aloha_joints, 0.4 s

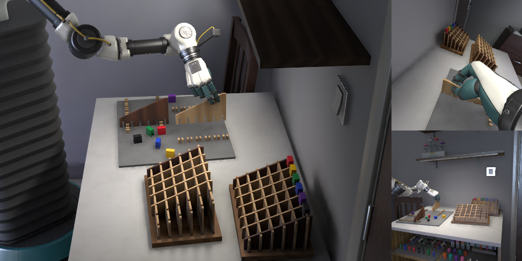R joints 23 38 58 -11 -79 118, 418 -690 132, 30 -26 -92, -56 -83 5, 0, tips 15 38 124, 24 53 125, 6 54 125, -10 43 56, -22 42 51. Torso joints 442. Base. Camera -663 -1997 1067, 52 67 -53, 79 -61 -1
[0.393, 0.661, 1.007, -0.185, -1.379, 2.067, 0.00, 0.015, 0.038, 0.124, 0.024, 0.053, 0.125, 0.006, 0.054, 0.125, -0.010, 0.043, 0.056, -0.022, 0.042, 0.051, 0.442, 0.000, 0.000, 0.000]

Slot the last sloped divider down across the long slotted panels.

[0.317, 0.759, 1.207, -0.074, -1.454, 1.988, 0.00, 0.016, 0.054, 0.118, 0.022, 0.044, 0.122, 0.005, 0.046, 0.121, -0.010, 0.044, 0.056, -0.021, 0.042, 0.051, 0.442, 0.000, 0.000, 0.000]
